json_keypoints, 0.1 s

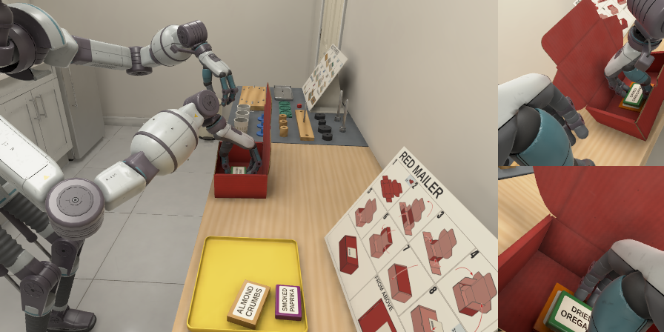R 788 24 892, 0 -1 -100, 100 7 0, 48, tips 22 20 153, 30 88 155, 6 88 155. L 698 243 1055, 8 -5 -99, -84 53 -10, 30, tips 21 -33 153, 29 -83 155, 6 -83 155. Base. Camera 847 -1011 1460, -3 88 -47, 100 4 3
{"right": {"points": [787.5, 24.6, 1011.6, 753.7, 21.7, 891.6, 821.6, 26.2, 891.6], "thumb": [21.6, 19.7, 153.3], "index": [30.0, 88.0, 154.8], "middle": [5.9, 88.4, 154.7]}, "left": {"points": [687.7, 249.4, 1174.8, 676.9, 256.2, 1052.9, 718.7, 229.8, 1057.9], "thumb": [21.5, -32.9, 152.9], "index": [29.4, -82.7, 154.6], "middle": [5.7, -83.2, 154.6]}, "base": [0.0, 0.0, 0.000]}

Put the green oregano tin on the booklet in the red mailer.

{"right": {"points": [788.0, 24.7, 1012.5, 753.3, 21.6, 892.6, 822.0, 26.3, 892.3], "thumb": [21.2, 19.9, 153.0], "index": [30.2, 88.9, 154.5], "middle": [5.9, 89.5, 154.5]}, "left": {"points": [688.1, 249.4, 1174.7, 677.3, 256.2, 1052.9, 719.1, 229.8, 1057.8], "thumb": [21.1, -32.2, 153.0], "middle": [5.7, -83.1, 154.6]}, "base": [0.0, 0.1, 0.000]}
